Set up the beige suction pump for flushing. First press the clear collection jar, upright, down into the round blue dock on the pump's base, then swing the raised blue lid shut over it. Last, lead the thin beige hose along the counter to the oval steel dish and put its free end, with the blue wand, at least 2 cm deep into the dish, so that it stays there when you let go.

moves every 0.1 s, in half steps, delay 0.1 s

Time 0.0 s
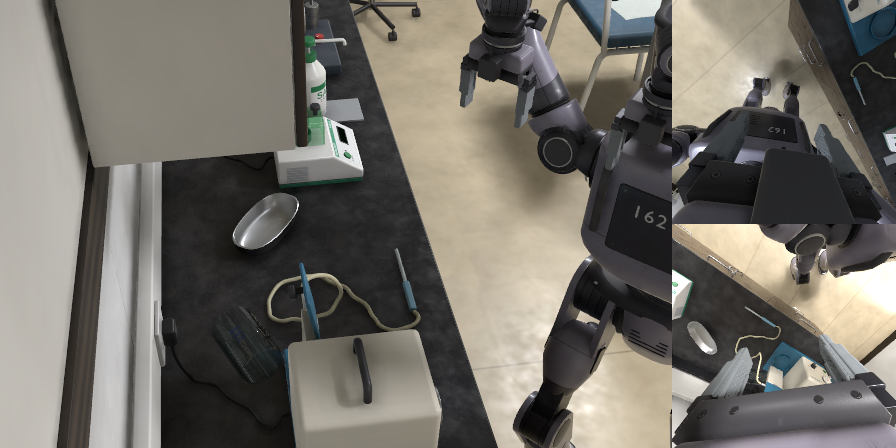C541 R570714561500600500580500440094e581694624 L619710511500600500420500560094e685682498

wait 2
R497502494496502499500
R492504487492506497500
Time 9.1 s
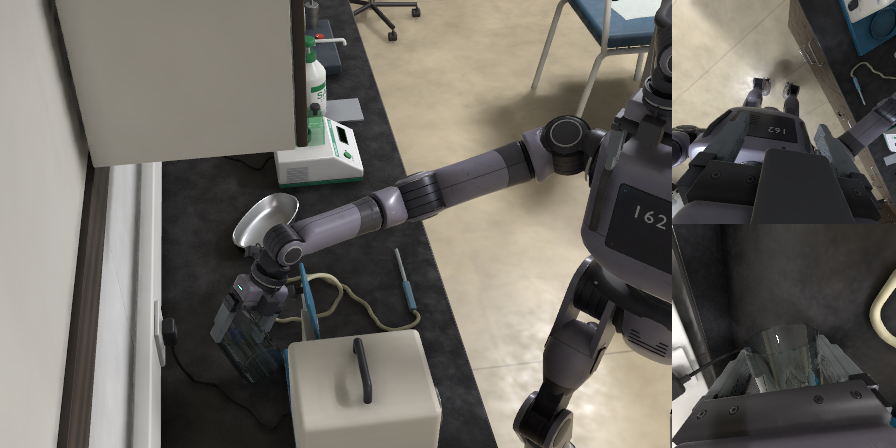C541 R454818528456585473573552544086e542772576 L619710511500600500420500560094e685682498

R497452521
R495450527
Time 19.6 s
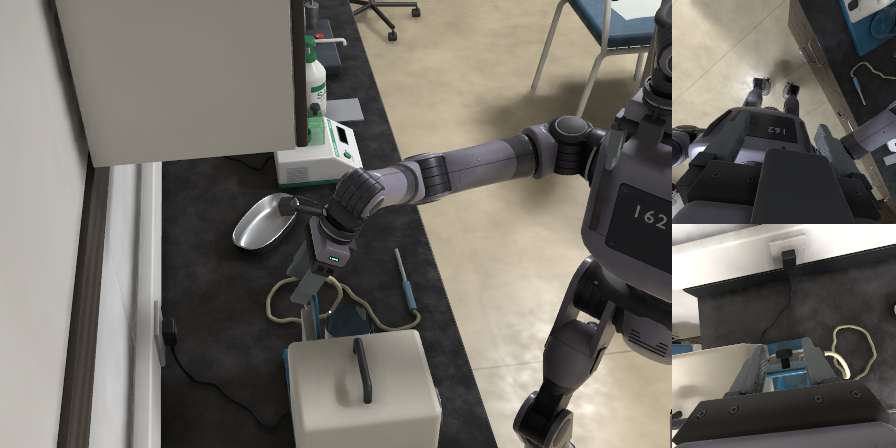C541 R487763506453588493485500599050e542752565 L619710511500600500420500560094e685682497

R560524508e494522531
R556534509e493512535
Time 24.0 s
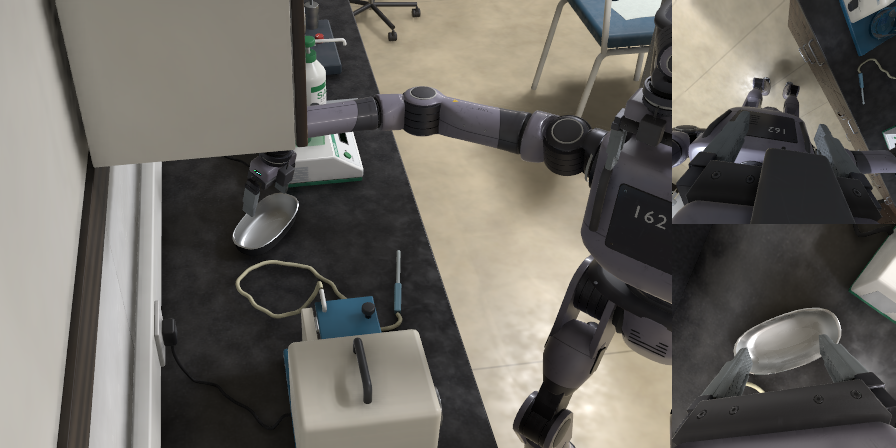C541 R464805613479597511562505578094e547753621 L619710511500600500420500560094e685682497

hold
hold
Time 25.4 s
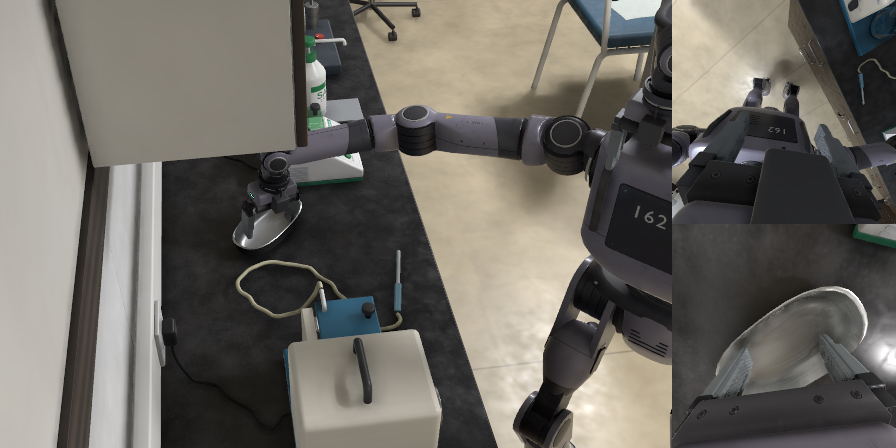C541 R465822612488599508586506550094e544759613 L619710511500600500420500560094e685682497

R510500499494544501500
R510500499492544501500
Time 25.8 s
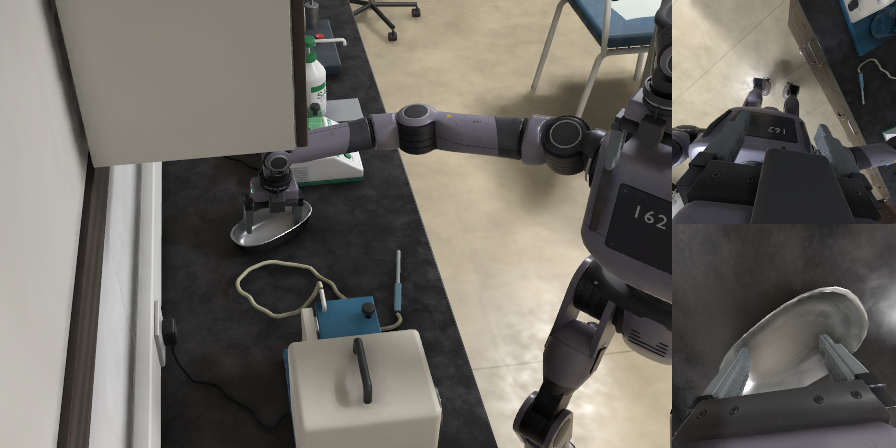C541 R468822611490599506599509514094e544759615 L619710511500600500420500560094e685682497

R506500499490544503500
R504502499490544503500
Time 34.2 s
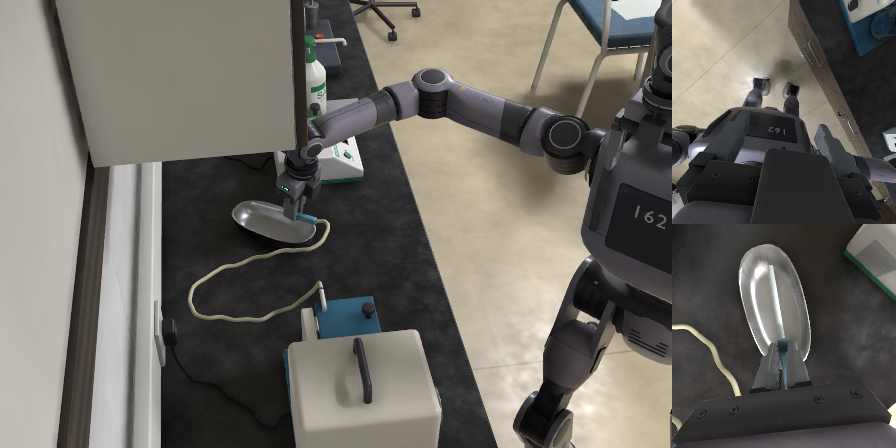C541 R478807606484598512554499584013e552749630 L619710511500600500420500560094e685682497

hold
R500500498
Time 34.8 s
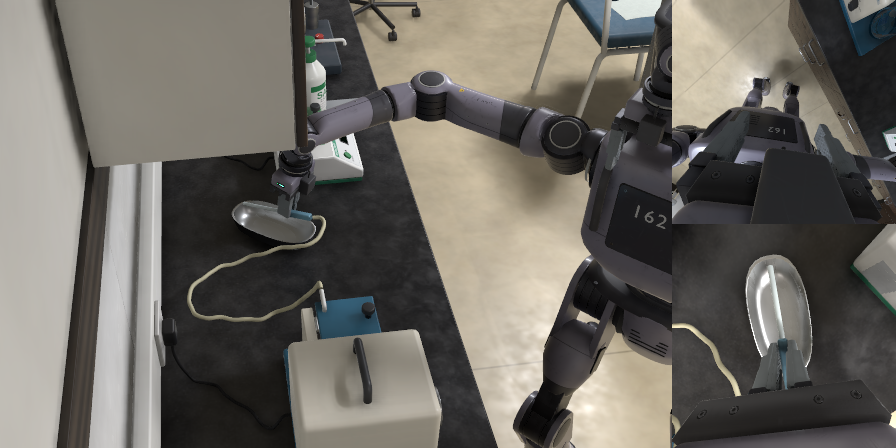C541 R476807607483598510550500587013e551749629 L619710511500600500420500560094e685682497

R500538498
R500544500
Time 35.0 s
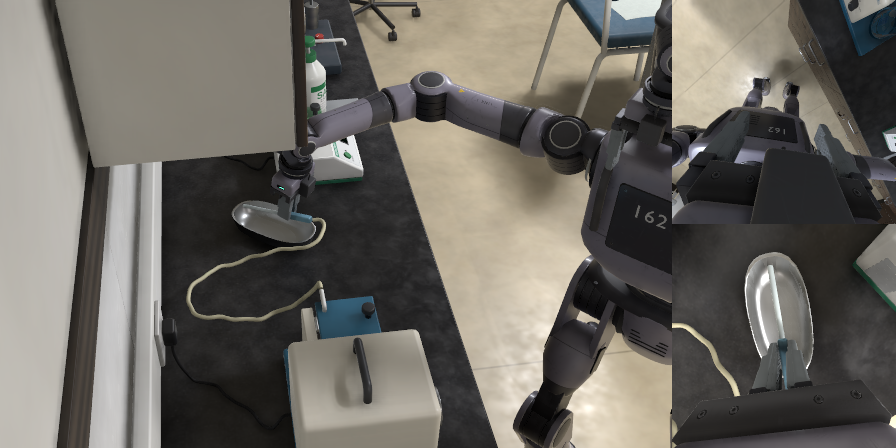C541 R476810607484598510550500587013e551749629 L619710511500600500420500560094e685682497

R500538502500498500500
R500526500
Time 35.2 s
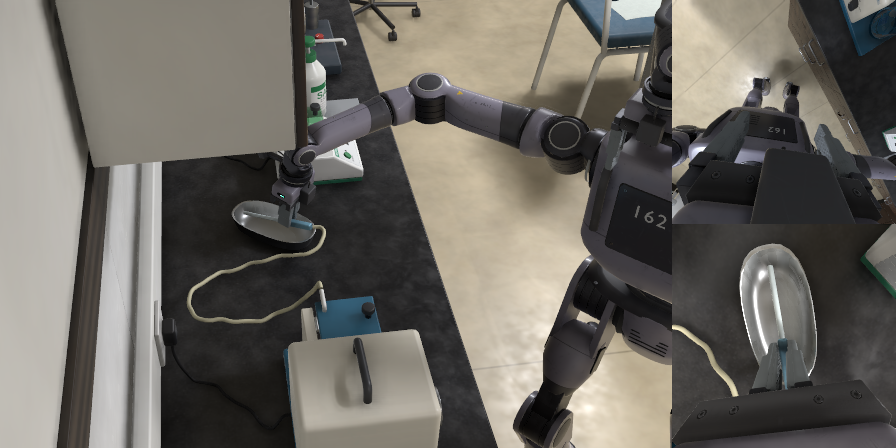C541 R476814607484598510550499587013e551750629 L619710511500600500420500560094e685682497

R500518500500500500500
hold
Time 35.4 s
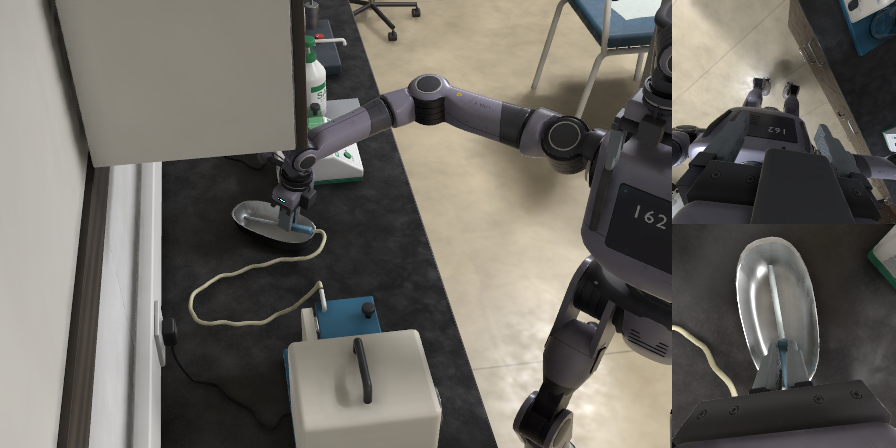C541 R476817607484598510549500587013e551751628 L619710511500600500420500560094e685682497

hold
hold
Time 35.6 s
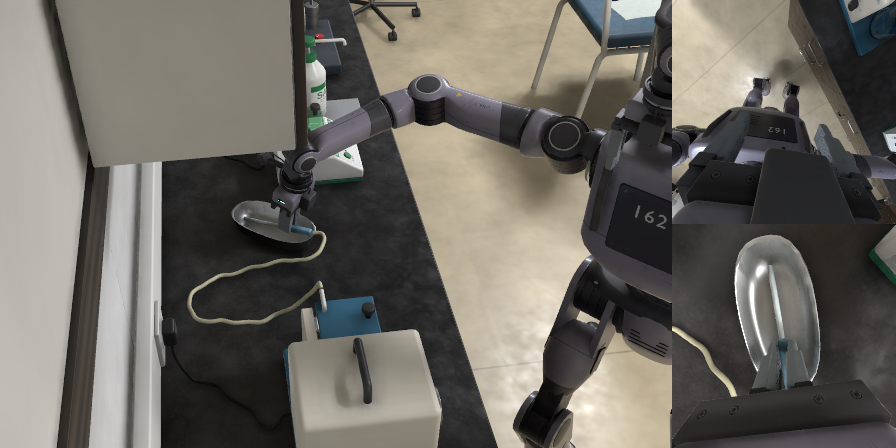C541 R476818607483598510550500587012e551751628 L619710511500600500420500560094e685682497

hold
R500502500
hold
hold
hold
R500504500
hold
hold
hold
R500500500500500500521
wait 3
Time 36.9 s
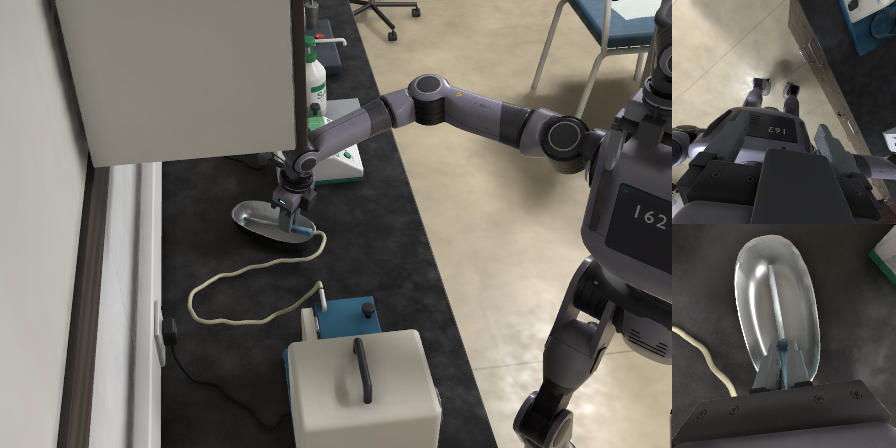C541 R476818607483598510550500587012e551751628 L619710511500600500420500560094e685682497

hold
hold
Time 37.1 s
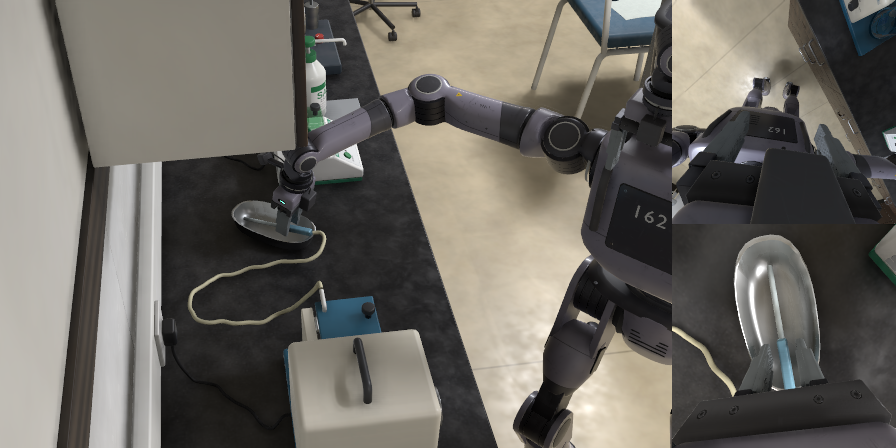C541 R476818607483598510550500587033e551751628 L619710511500600500420500560094e685682497

R502492500
R504476497
R505456495
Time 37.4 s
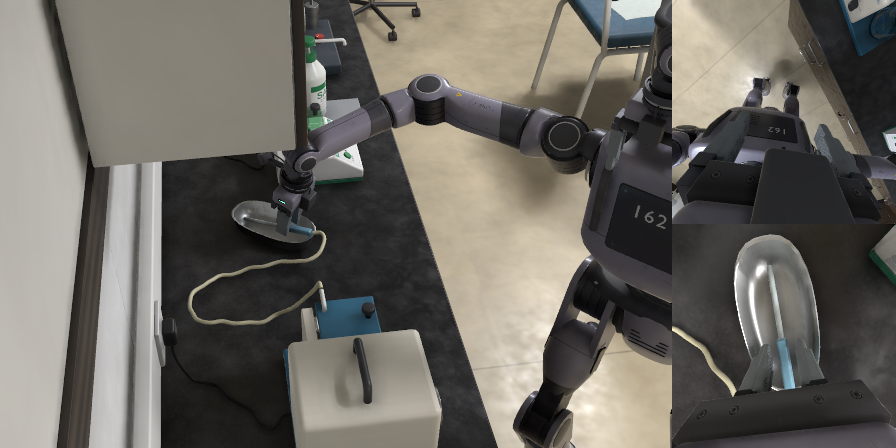C541 R476817607483598510550500587033e551750628 L619710511500600500420500560094e685682497

R507440495
R507426495
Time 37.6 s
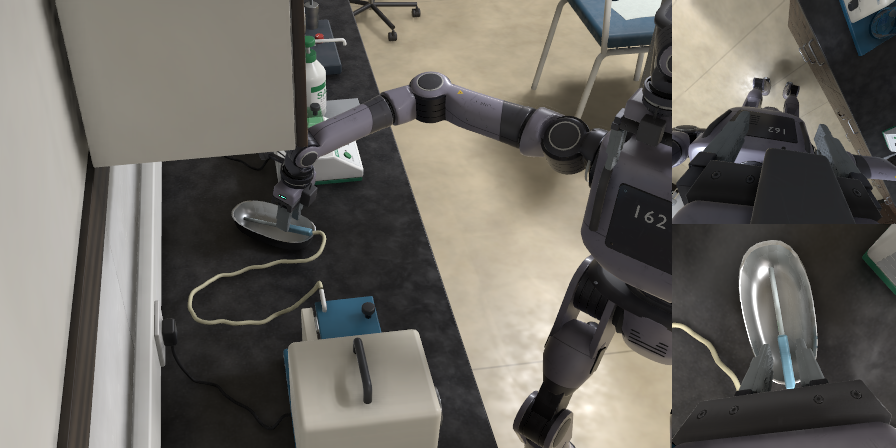C541 R477813606483598510550500587033e551749629 L619710511500600500420500560094e685682497

R508416497
R506420497
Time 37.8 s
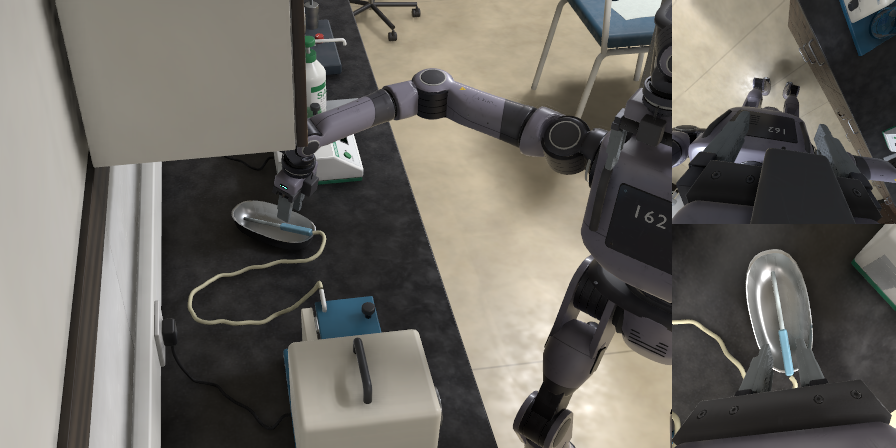C541 R477805606483598510550500587033e552748630 L619710511500600500420500560094e685682497

R504438497
R502464498
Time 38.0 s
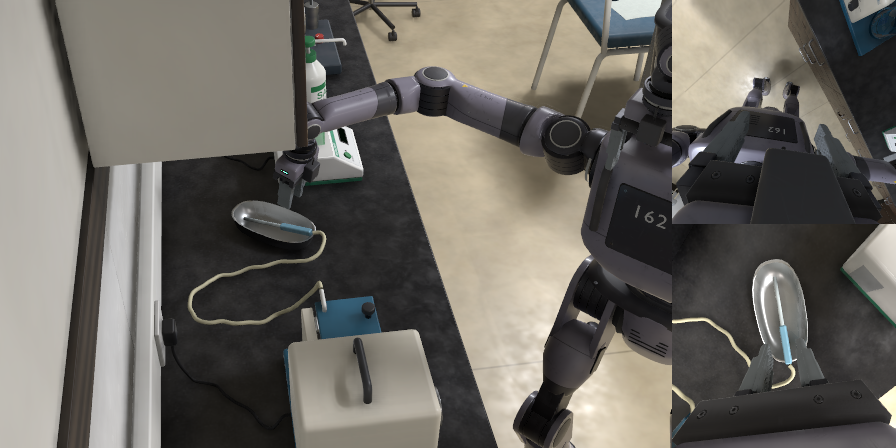C541 R478796606483598510550500587033e553747631 L619710511500600500420500560094e685682497

R500486500
hold
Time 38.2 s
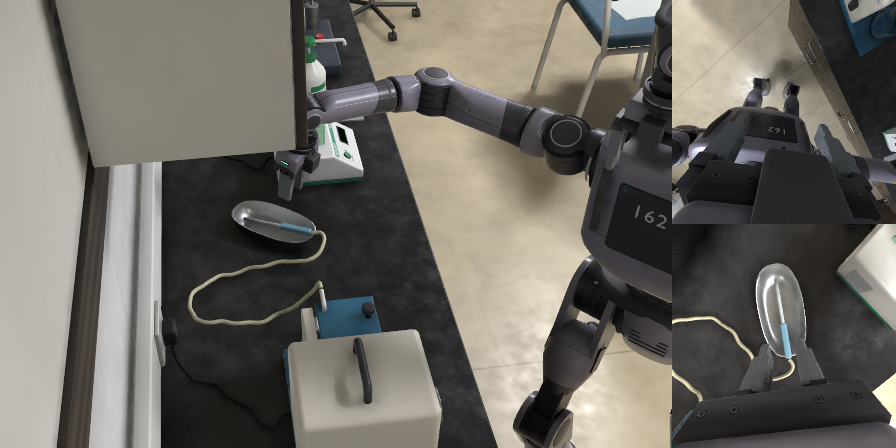C541 R478791605483598510550500587033e552747631 L619710511500600500420500560094e685682497

hold
hold
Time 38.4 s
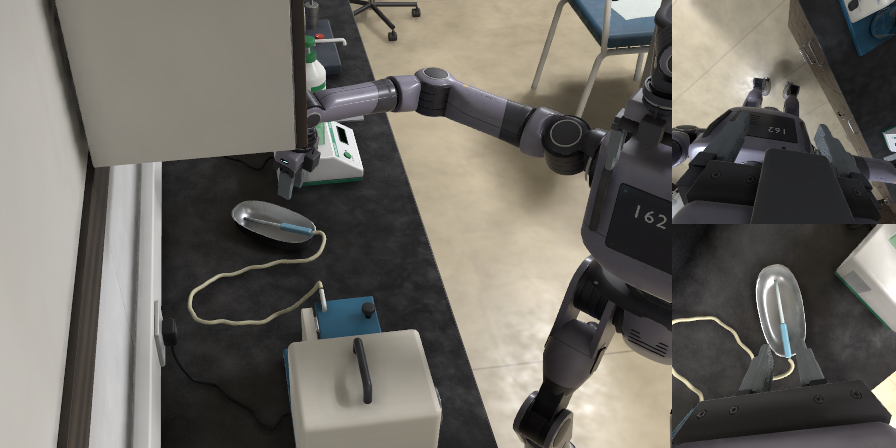C541 R478791605483598510550500587033e552747630 L619710511500600500420500560094e685682497

hold
R500500500
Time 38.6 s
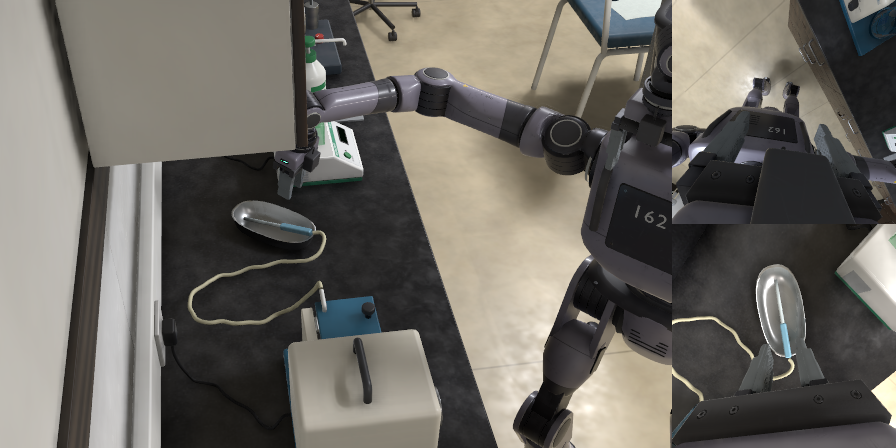C541 R478791605483598510550500587033e552747630 L619710511500600500420500560094e685682497

hold
hold
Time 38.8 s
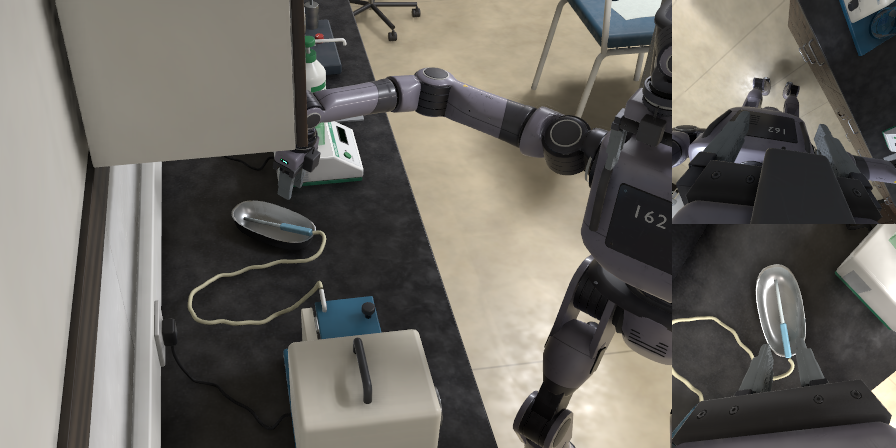C541 R478791605483598510550500587033e552747630 L619710511500600500420500560094e685682497

hold
hold
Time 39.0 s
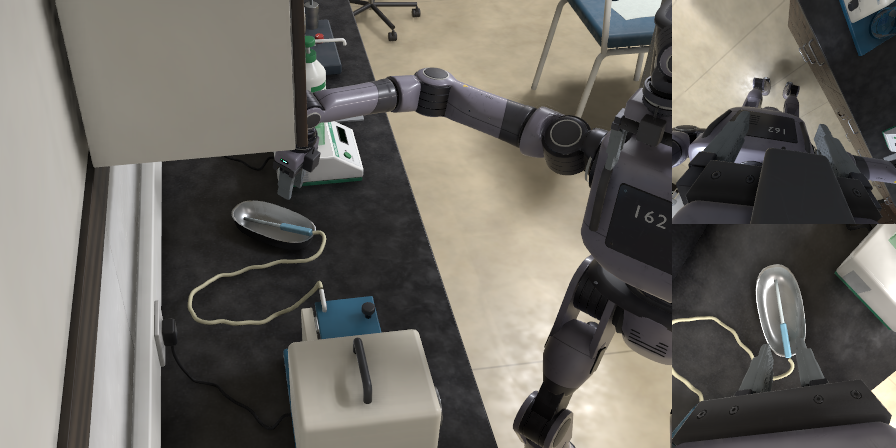C541 R478791605483598510550500587033e552747630 L619710511500600500420500560094e685682497

done
